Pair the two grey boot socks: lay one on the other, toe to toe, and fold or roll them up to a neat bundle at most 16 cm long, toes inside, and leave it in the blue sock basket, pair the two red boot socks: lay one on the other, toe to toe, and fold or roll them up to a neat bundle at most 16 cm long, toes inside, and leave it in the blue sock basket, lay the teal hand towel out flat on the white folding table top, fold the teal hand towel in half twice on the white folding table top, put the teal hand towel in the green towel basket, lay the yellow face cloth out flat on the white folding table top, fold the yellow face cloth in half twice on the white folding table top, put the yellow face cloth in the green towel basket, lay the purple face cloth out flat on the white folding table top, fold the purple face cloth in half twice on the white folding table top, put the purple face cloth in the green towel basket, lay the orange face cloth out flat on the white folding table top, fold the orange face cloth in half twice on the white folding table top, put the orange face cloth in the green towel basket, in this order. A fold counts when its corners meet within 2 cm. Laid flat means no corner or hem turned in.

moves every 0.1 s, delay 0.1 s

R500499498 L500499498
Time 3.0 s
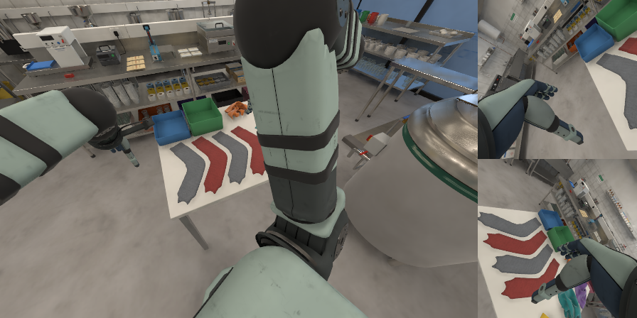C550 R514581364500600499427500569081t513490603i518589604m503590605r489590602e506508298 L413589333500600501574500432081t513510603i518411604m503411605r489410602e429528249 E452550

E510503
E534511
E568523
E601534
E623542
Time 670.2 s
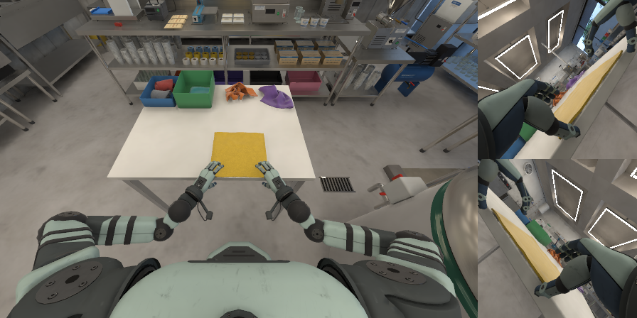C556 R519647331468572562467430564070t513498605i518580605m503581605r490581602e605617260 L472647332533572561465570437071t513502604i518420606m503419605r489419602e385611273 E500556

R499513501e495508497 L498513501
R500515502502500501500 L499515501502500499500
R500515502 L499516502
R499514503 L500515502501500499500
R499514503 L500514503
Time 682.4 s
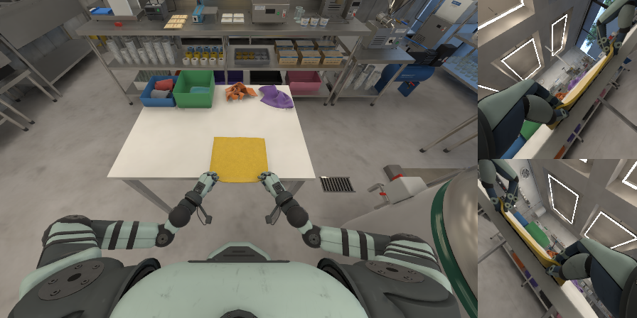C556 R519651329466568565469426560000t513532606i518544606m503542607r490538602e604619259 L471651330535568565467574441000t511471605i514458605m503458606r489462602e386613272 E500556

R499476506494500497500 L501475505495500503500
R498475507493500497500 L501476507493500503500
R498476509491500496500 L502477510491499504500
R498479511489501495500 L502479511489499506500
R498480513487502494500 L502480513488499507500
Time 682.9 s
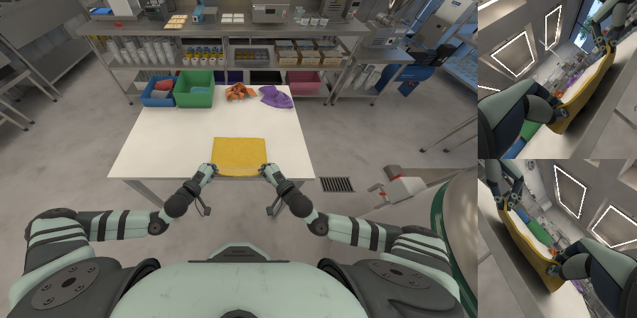C556 R519640333470577557465436568000t513532606i518544606m503542606r490538602e607612264 L472640333531576557464564432000t511471605i514458605m503459606r489462602e383605275 E500556

R498482514487502494500 L501482515488498506500
R498485515488502494500 L501486515488497506500
R499488515488502494500 L500488516488497506500e509458527
R500491516488502494500e486467538 L499492517488497507500e516461531
R501494517487503494500 L498494518487497507500e522466530
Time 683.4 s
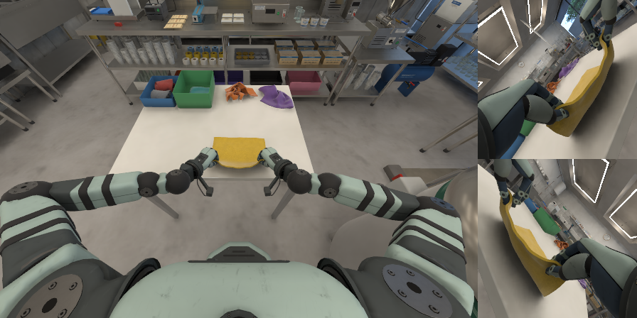C556 R518632340481589541463455581000t513532606i518544606m503541606r490538602e607597278 L473632341520589541461545420000t511471605i514458605m503459606r489462602e383586285 E500556

R501496517487504494500 L498495518487496506500e524472527
R500496518487505494500 L499496519487495506500
R500496518487504495500 L500497519487495505500
R500496519487504495500 L500497520487496505500
R500497520487504495500 L500497521487496506500
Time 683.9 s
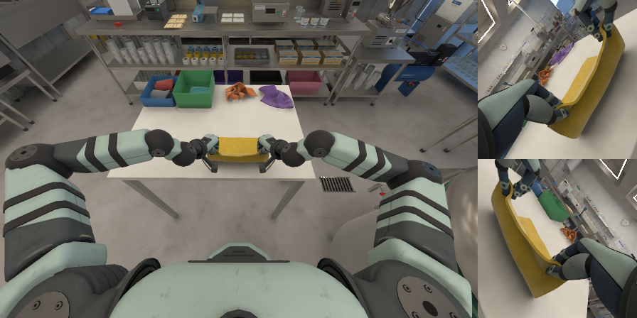C556 R519629350491597521466477591000t513532606i518544606m503541606r490538602e595585295 L472629351509597521464523410000t511471605i514458605m503459606r489462602e395571298 E500556

R500498520487504494500 L500498522487496506500
R500499521487504495500e473481518 L501499523488496505500
R500501521488504495500e473478517 L500500523488496505500
R500504523488503495500e470481514 L500504523488496504500
R500508524488503496500e468487513 L501509524487497504500
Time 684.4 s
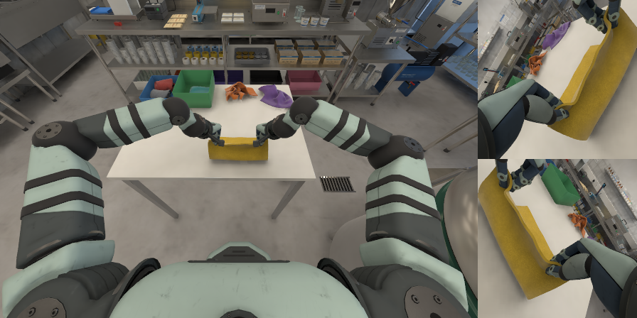C556 R519628360500600497472503596000t513532606i518544606m503541606r490538602e582574305 L472628363499600498470497405000t511471605i514458605m503459606r489462602e409565306 E500556

R500513524488503496500e462491514 L501514525487497504500
R501516524488503496500e457494513 L501516525488497504500
R501516521489502497500e455499511 L500517522489498504500
R500515518490502497500e451501508 L499517519489498503500
R501514513492501497500e451505506 L499516513491498502500
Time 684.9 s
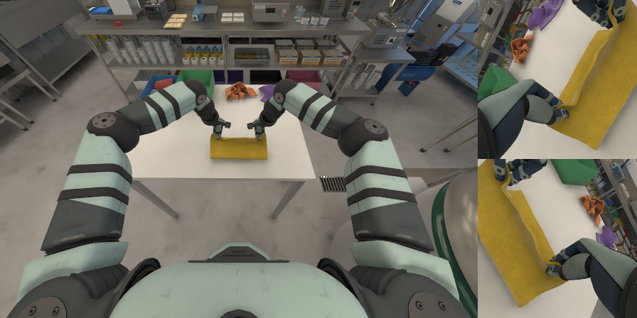C556 R519636372506596473477527593000t513532606i518544606m503541606r490538602e562570311 L473636375493596474475473407000t511471605i514459605m503459606r489462602e431566313 E500556

R501510509495501498500 L500510509495499502500
R502515503494501498500 L498511506496499501500e546513497
R502511504e442512495 L498510505497499501500e542519495
R497500508e460506494 L499504506498499501500
R499498505500500499500e489499498 L500502502498500501500
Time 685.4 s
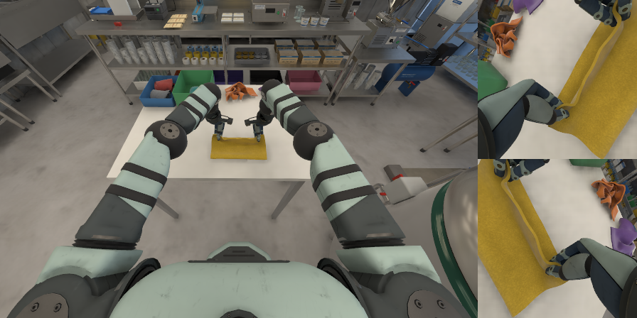C556 R519644376508592461479540589000t513532606i518544606m503541606r490538602e536574312 L472643380491592462478461410000t511471605i514459605m503459606r489462602e455573313 E500556

R503503496498500499500e502499501 L499502498498500501500
Re503501501
hold
hold
hold
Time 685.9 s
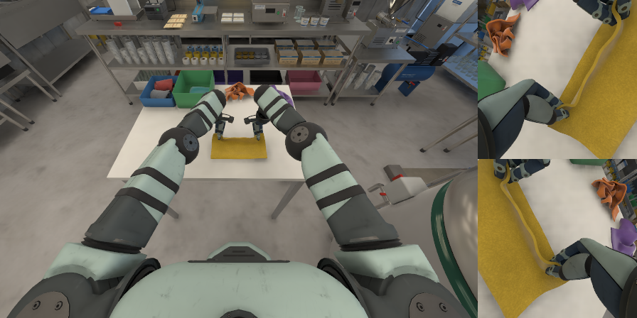C556 R519644378509591460480541589000t513532606i518544606m503541606r490538602e534573312 L473644382490591460478459411000t511471605i514459605m503459606r489462602e460576312 E500556

hold
hold
L498499495
hold
hold
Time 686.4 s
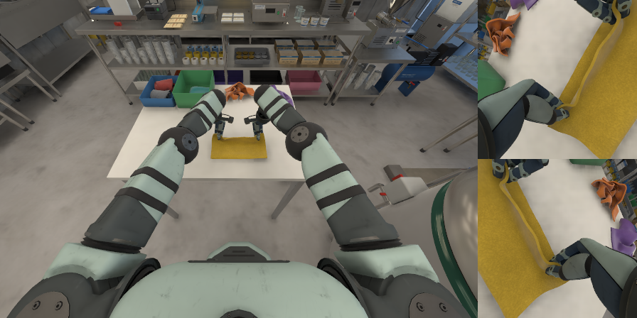C556 R519644378509591460480541589000t513532606i518544606m503541606r490538602e534573312 L472644381491591460478459411000t511471605i514459605m503459606r489462602e460576312 E500556

L498499496500500501500
hold
hold
R501500497 L499499498501500500500
R501501497 L499501499502500499500
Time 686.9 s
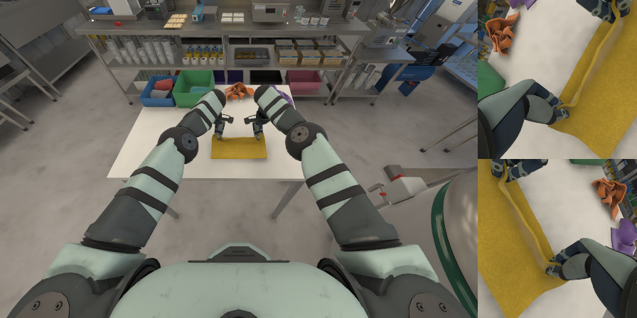C556 R519644379508591460480541589000t513532606i518544606m503541606r490538602e534573312 L472644381490591460479459411000t511471605i514459605m503459606r489462602e460576312 E500556

R500503498500501500500 L499503501502499499500
R500505499 L499504502503499499500
R500505499 L500505503503499499500
R500504498500501500500 L499505503504499499500e497504502
R500503498 L499504502e495501501
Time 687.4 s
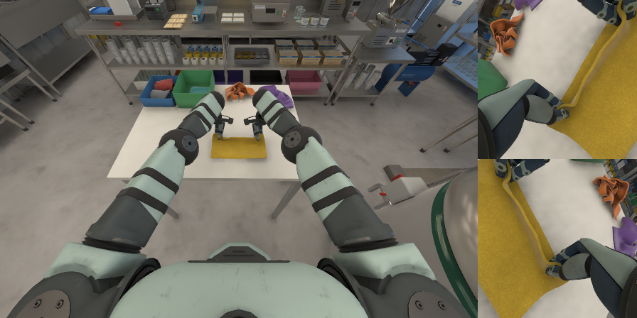C556 R519647380508591460481541589000t513532606i518544606m503541606r490538602e532576311 L472647384492593464479463409000t511471605i514459605m503459606r489462602e459578312 E500556

R500502498 L499502500502500500500e496500501
R501501497 Le498501499
L500499497
hold
hold
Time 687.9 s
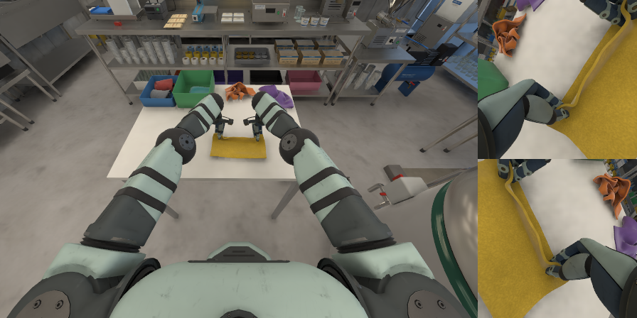C556 R519648380508591460482541589000t513532606i518544606m503541606r490538602e531577311 L472647386492594467479466408000t511471605i514459605m503458606r489462602e458577312 E500556

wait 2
Rt502519493i499490496m500496497r499503501 Lt503483494i502508497m500504498r500497500
R500498497t501502498i500505500m500509500r498513502 L499498497501500500500t502498498i503496501m500491500r499487502
R500497498501500500500t500483499i500519501m500522501r498527501 Lt501515500i502476502m500479500r499472502
R500497498t500476499i499523500m501530501r500530500 L499497497t501521499i501475501m500472499r500470500
R501497497501500500500t500475499i499519499m501522499r501520499 L499498497501500499500t500522500i501478499r501481498
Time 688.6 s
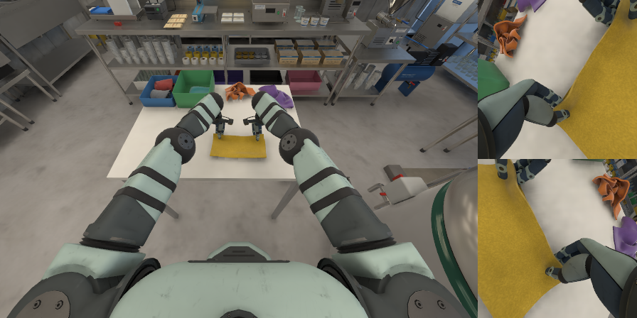C556 R519647380508591460482541590015t513526605i518554607m503554607r488556604e531577311 L472647386492594467479466408017t512476605i517447607m503446606r488443605e458577312 E500556

R501497497t500486499i499513498m500511498r502510498 L500498497t500512499i501487498r501491498
R500497498501500500500t500495499i500506499r501503499 L500498497t500504500i501494499
R500498498501500500500t500499500 L500498497501500500500
R501497498502501500500 L499498497
L499497497
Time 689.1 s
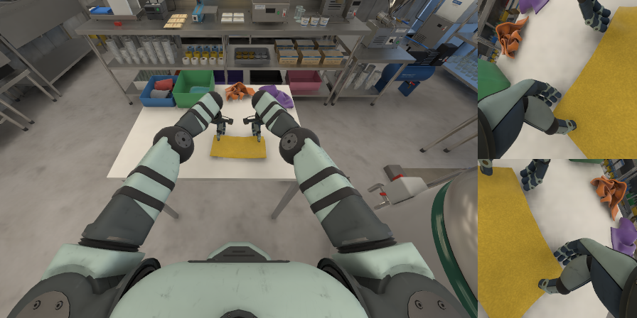C556 R519646381508592461482539590050t513508604i518570605m503571605r489571602e531577311 L472647386493595468479468408050t512492605i518430605m503429605r489429602e457576312 E500556

R501497497501500500500 L499497497
R501497497 L499497497501500500500
R501497498502500500500 L499497497
R501497498 L499497497
R501497498501500501500 L500497497501500500500
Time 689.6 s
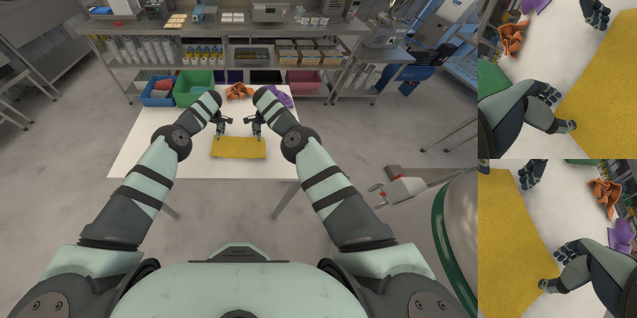C556 R519645382508593464483537591050t513508604i518570605m503571605r489571602e532576311 L472646387493595469479468407050t512492605i518430605m503429605r489429602e456575313 E500556

R501497497501500501500 L499497497
R503497495503500501500e518493503 L497495495502500499500
R503491495505499501500e532486504 L498490494504501498500
R502485495505499501500 L499486494505501499500
R501485494505499501500 L499486494505501499500
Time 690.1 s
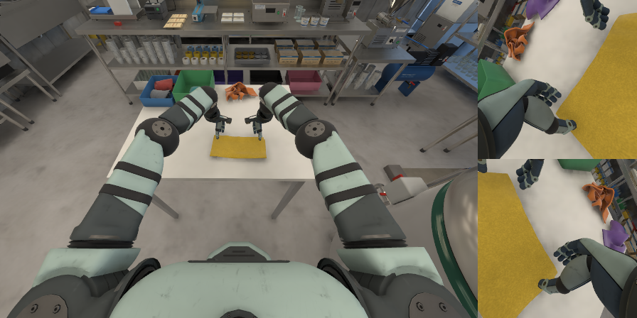C556 R519643382507595469481532593050t513508604i518570605m503571605r489571602e540572312 L472643386494596473478473406050t512492605i518430605m503429605r489429602e449571313 E500556

R501487494505499501500 L498487495505501499500
R502488495505499501500 L498487496504501499500
R501489496505499502500 L499488496504501499500e486497499
R501489496505499502500 L500489495504501499500
R501493497503499501500 L499493496503501499500
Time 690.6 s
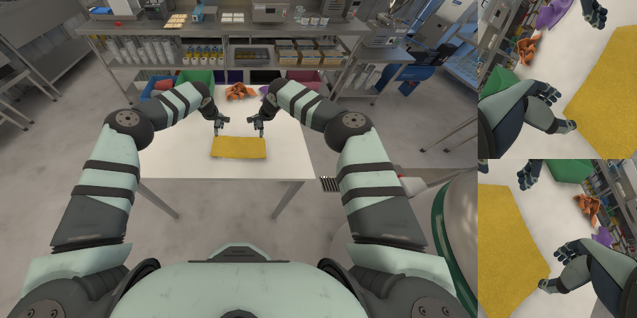C556 R520636381505597478479522595050t513508604i518570605m503571605r489571602e555566312 L471637385495598482476481405050t512492605i518430605m503429605r489429602e437564313 E500556

hold
hold
hold
hold
hold
R500499497 L501499499
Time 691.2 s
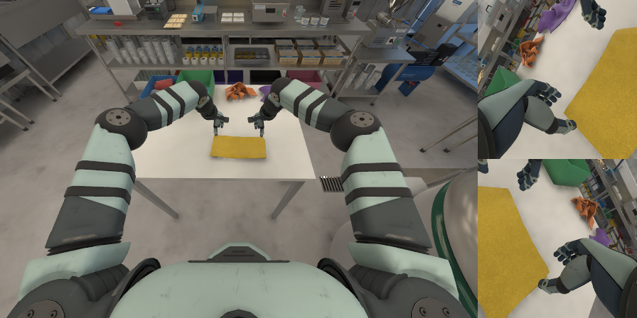C556 R520635381505598480478521595050t513508604i518570605m503571605r489571602e558565312 L471635385496599483475483405050t512492605i518430605m503429605r489429602e434563313 E500556

R500499497 L501499500
hold
hold
hold
R502497497501499500500 L500499498500502500500t500503500i500496500m500497500r500496500
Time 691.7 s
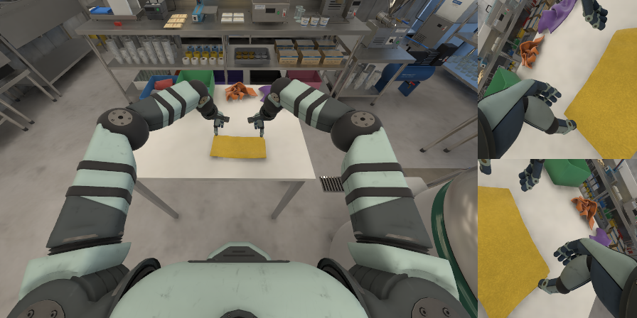C556 R520635380505598480478521595050t513508604i518570605m503571605r489571602e558565312 L471635385496599483475483405050t512492605i518430605m503429605r489429602e434563313 E500556

R504496497501498500500 L502499497501505500500t500507500i500493500m500493500r500493500
R508493496502496501500 L503499496502508499500t500510500i500490500m500490500r500490500
R510490494503493502500 L505499495502512498500t500510500i500491500m500490500r500490500
R513487493504492502500 L506499495502516498500
R515487492505491502500 L508499494502518498500
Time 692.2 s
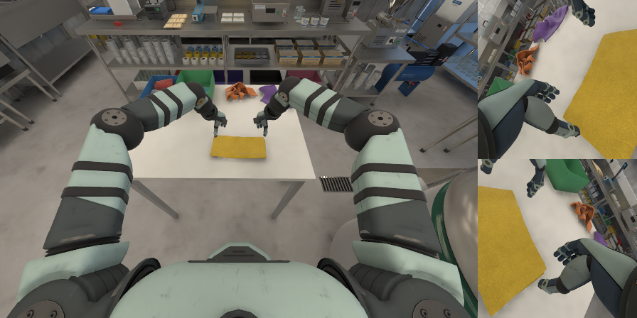C556 R523632379505599484470517594050t513508604i518570605m503571605r489571602e565563310 L473635384495599486461485409072t512503605i518418606m503418605r489418603e432563313 E500556

R515487493505490503500 L508499494503518498500
R515487492505490503500 L509499494503519498500
R514488492505491502500 L509499494503518498500
R514488492505491502500 L508499494502518498500
R514489492504490502500 L509499494502518498500
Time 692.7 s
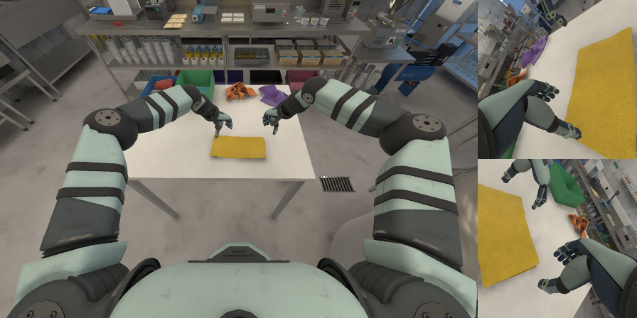C556 R531625376503600494454506589050t513508604i518570605m503571605r489571602e580561305 L478635382495600493433491427075t512505605i518417606m503417605r489416603e428563312 E500556

R514489492504490503500 L510500494503519498500
R514490492505490503500 L510501494502519498500
R513490492504490503500 L510501494501518498500
R513490492504489503500 L510502494501518498500
R513491491503489504500 L510505494501519498500
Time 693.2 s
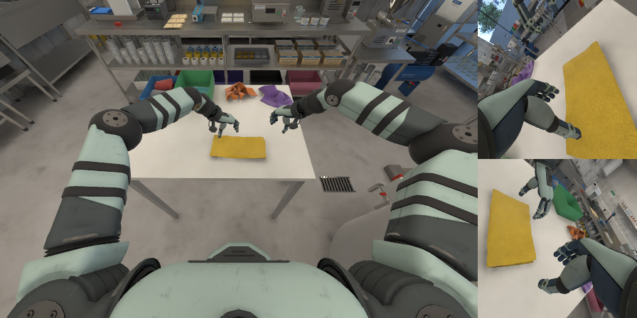C556 R538620373498600502438497579050t513508604i518570605m503571605r489571602e591561298 L483636380496600498412496453075t512505605i518417606m503417605r489416603e430564313 E500556

R513492491503489504500 L511507494500519498500
R513492491503488504500 L512509494500518499500
R513492491503488503500 L513511494500518499500
R512492491504489503500 L512511495501518498500
R510493492504490503500 L511511494501517498500
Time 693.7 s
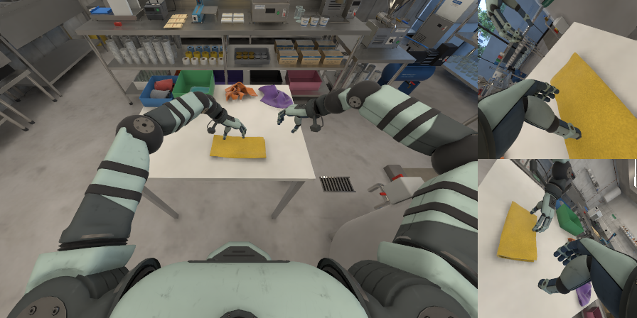C556 R545616369490599507423488563050t513508604i518570605m503571605r489571602e599561291 L490641378498600499401498486075t512505605i518417606m503417605r489416603e440569314 E500556

R508495493503492503500 L509508495500514499500
R506496494501494502500 L507506495500510499500
R503498496500496501500 L504504496500506499500
Re499503502 L500502497500503500500
R499499498 Le507507499
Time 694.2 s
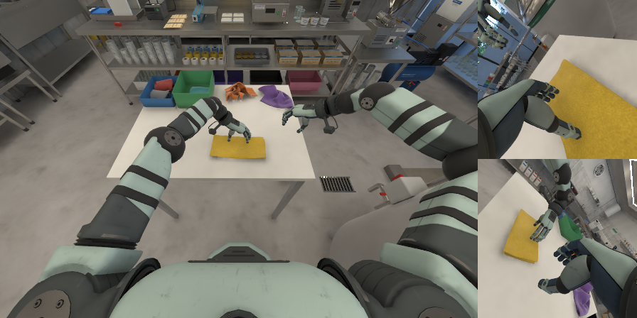C556 R548614366485599509417483553050t513508604i518570605m503571605r489571602e602562287 L494645377500600500400500506075t512505605i518417606m503417605r489416603e450577314 E500556

R499499498500500500500
hold
R499499499
hold
L498499496
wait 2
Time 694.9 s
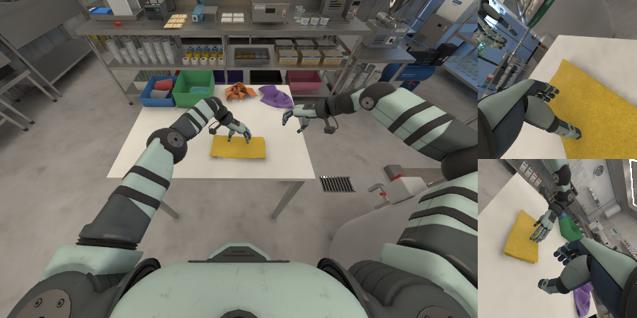C556 R548614366485598509417483553050t513508604i518570605m503571605r489571602e602562287 L494645377500600500400500506075t512505605i518417606m503417605r489416603e451578313 E500556

L498498497
hold
hold
L499502497
L499505497501500499500
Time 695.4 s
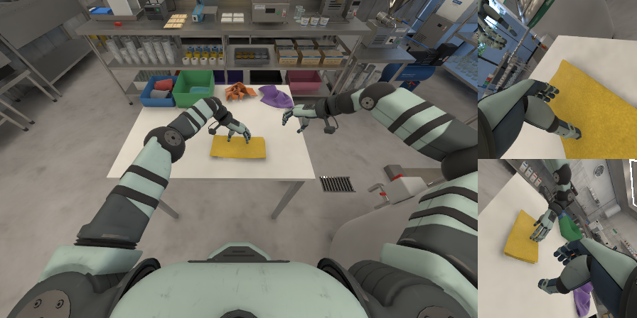C556 R548614366485598509417483553050t513508604i518570605m503571605r489571602e602562287 L494645376500600500400500506075t512505605i518417606m503417605r489416603e450577314 E500556

L499507497
L498507498e509514497
L499507497e511515496
L500506497e507511498
L499503497
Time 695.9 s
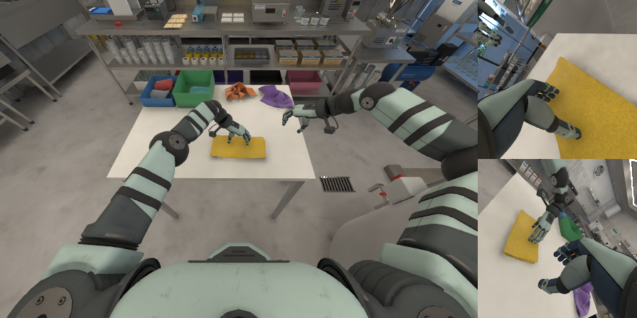C556 R548614366485598509417483553050t513508604i518570605m503571605r489571602e603562287 L494648377500600500400500506075t512505605i518417606m503417605r489416603e452581313 E500556

hold
L498499497
hold
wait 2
L499500497
hold
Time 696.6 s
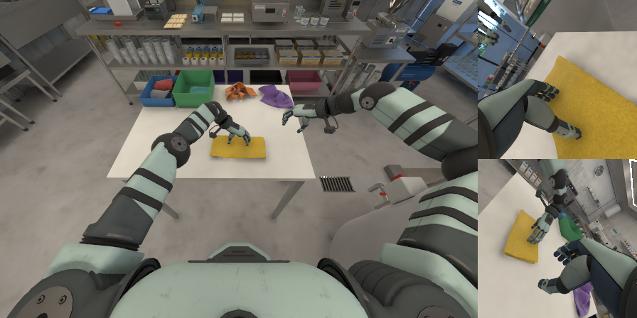C556 R548614366485598509417483553050t513508604i518570605m503571605r489571602e602562287 L494649377500600500400500507075t512504605i518417606m503416605r489416603e452582313 E500556

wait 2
L498500497
hold
Lm501501500
Lt500500499i499500500
hold
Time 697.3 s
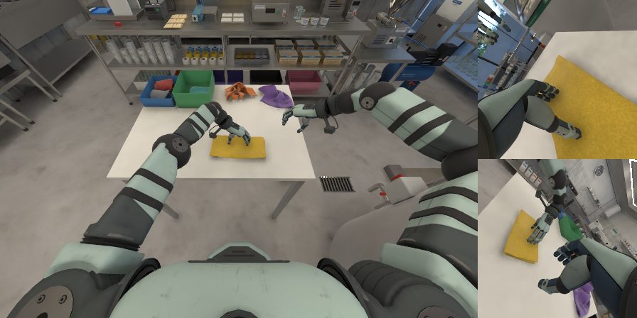C556 R548614366485598509417483553050t513508604i518570605m503571605r489571602e602562287 L494650377500600500400500507075t512504605i518417606m503416605r489416603e453583313 E500556

hold
hold
L499500497
hold
Lm500501500
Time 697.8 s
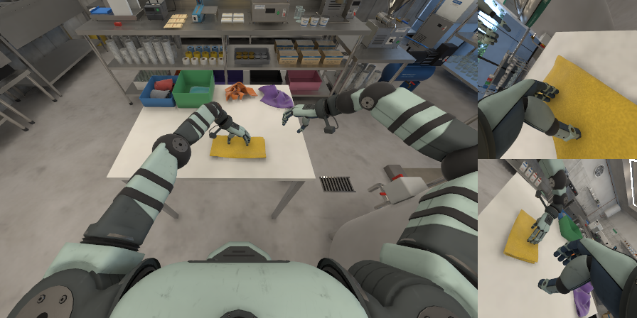C556 R548614366485598509417483553050t513508604i518570605m503571605r489571602e602562287 L494650377500600500400500507076t513505604i517417605m504417605r489416603e453583313 E500556

Lt500500501
Li500500499
hold
Lm499500500
Lt500499500
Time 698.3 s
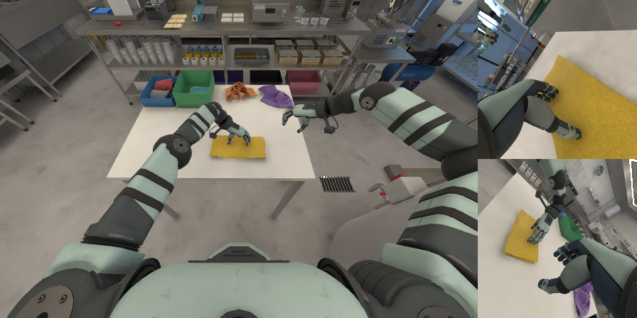C556 R548614366485598509417483553050t513508604i518570605m503571605r489571602e602562287 L494650377500600500400500507075t513505605i518417605m504417605r489416603e453583313 E500556

hold
Li500500501
L497500497500499500500
L496500497500497500500
L492500497500493500500
L489500497500490500500t501500500i500501500
L486499497500487500500
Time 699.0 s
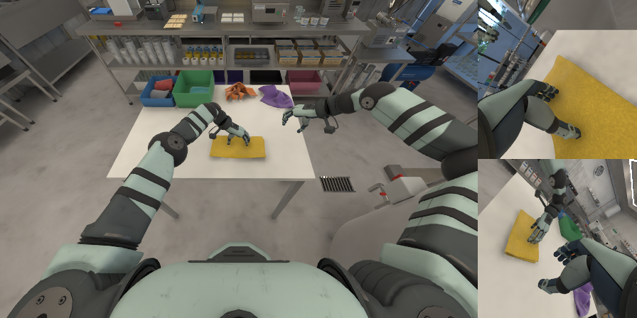C556 R548614366485598509417483553050t513508604i518570605m503571605r489571602e602562287 L492650377500600500400500502075t512504605i518416605m503416605r489416603e449580314 E500556

L485500497500486500500
L485500497500486500500t501501500i500501500m501501501
L486500497500486500500
L486500497500485500500
L486500497500485500500m500502500
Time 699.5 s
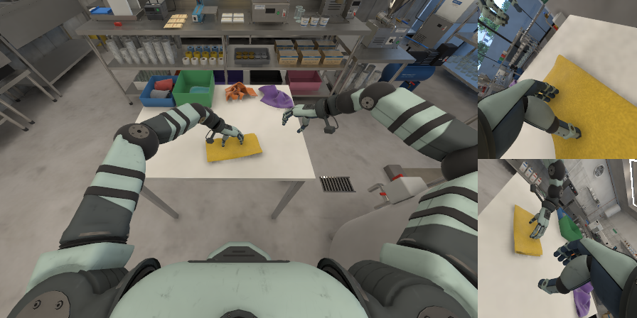C556 R548614366485598509417483553050t513508604i518570605m503571605r489571602e603562287 L486650376500600500403500477075t513504605i518417605m504416606r489416603e433575314 E500556

L486500496500485500500
L486501496500485500500
L487500496500486500500
L487500496500486500500
L487500495500485500500
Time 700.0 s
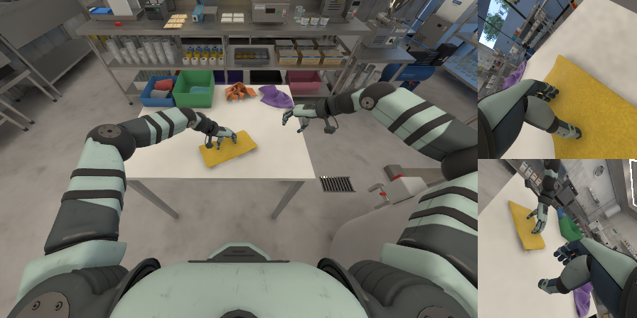C556 R549614366485598509417483553050t513508604i518570605m503571605r489571602e603562288 L479650375500600501412500452075t513504605i518417605m504417605r489416603e421573312 E500556

L488500495500485500500
L488501495499486500500
L488501494499486500500m499500500
L489500494500485501500t500501500
L489500494500485501500
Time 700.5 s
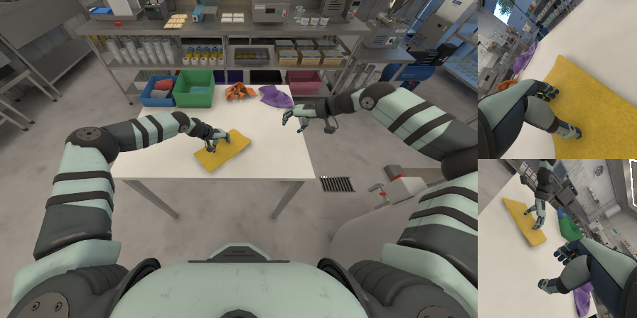C556 R549614366485598509417483553050t513508604i518570605m503571605r489571602e603562288 L473650373500600500428500430075t513504605i518417605m504417605r489416603e413572309 E500556

L489501494500486500500
L489501493500486500500
L489501493500486500500t500500499
L489501493500485500500
L489500493500485500500i500500501
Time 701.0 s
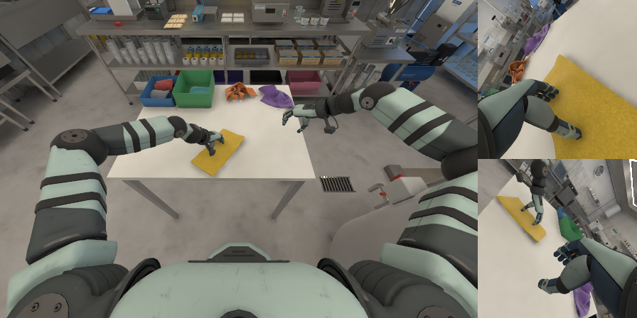C556 R549614366485598509417483553050t513508604i518570605m503571605r489571602e603562288 L468650370500600500449500414075t513505605i518417605m503417605r489416603e408572306 E500556

L489500492499485500500
L488501491499485500500t499501500m500501500
L488501491500486501500
L489501488500487501500
L490501484499488500500i501500499
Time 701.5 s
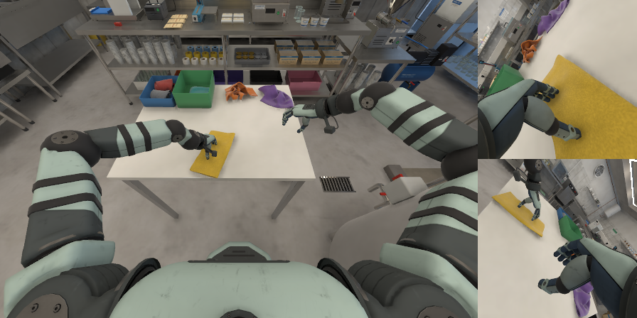C556 R549614366485598509417483553050t513508604i518570605m503571605r489571602e603562288 L462650366500600501474500403076t512505604i518417606m503417605r489416603e405571305 E500556

L491501481499490500500
L493501480500492500500
L496501483500495500500
L498501489499497500500t501500501i500501500
L499501494
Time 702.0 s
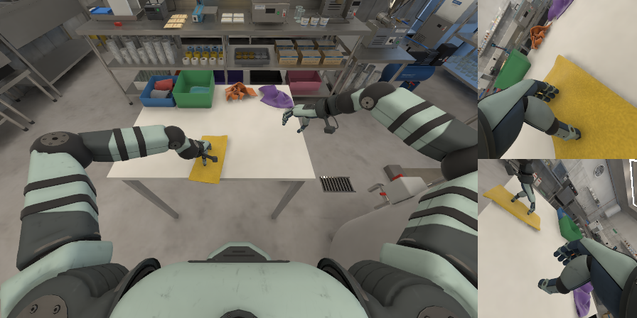C556 R549614366485598509417483553050t513508604i518570605m503571605r489571602e603562288 L458650358500600501491501400076t512505604i518416605m503417605r489416603e402570303 E500556

hold
Lt501499500
hold
hold
hold
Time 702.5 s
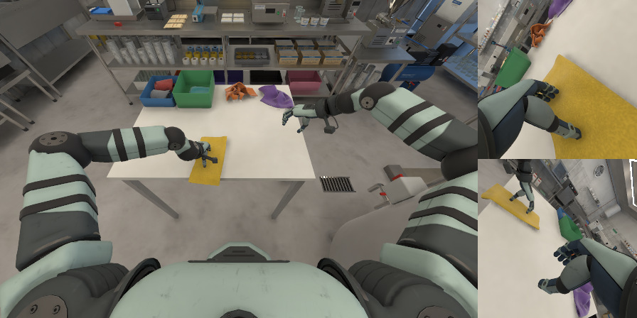C556 R549614366485598509417483553050t513508604i518570605m503571605r489571602e603562288 L458650357500600500492500400075t513505605i518417605m503417605r489416603e402570303 E500556

L500497498500501500500t500499500i500504500m500502500
L500493498501502500500t500495500i500507500m500505500r500504500
L500485497502504500500m500505500
L500479496503505500500t500496500i500504500m500505500
L499481494505507499500t500496500m500504500r500504500
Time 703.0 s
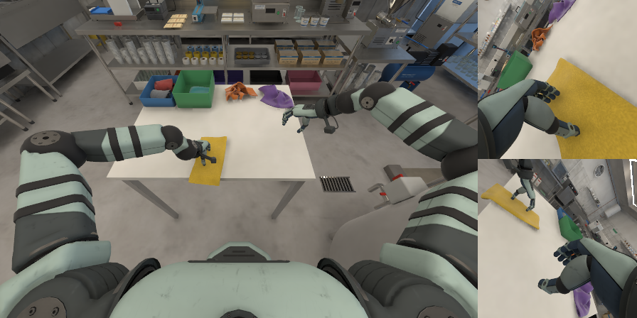C556 R549614366485599509417483553050t513508604i518570605m503571605r489571602e603562287 L458646356500600502488502401066t513500605i518423605m503421605r489419603e401568302 E500556

L499487492507508498500t500495500i500505500m500502500r500506500
L498493490509509498500t500500499i500500501m500501500r500500499
L497496488510509497500t500499500i500500501m500501500r500501500
L496498487510509496500i500498500
L496498485510509496500
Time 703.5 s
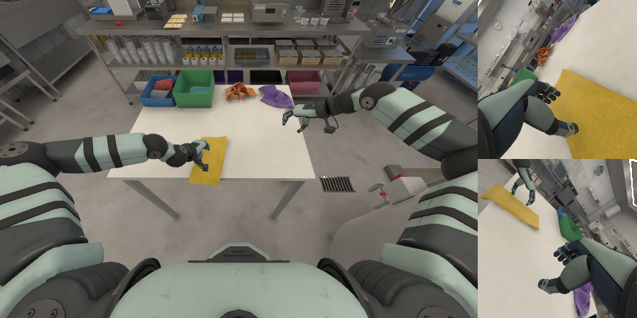C556 R549614366485598509417483553050t513508604i518570605m503571605r489571602e603562288 L457641352505599516474517405060t513497604i518425606m503424605r489423602e391568295 E500556

L496499484510508496500r500501500
L496499483510508496500
L495499482511509496500
L495499482511509496500
L495500479512506495500
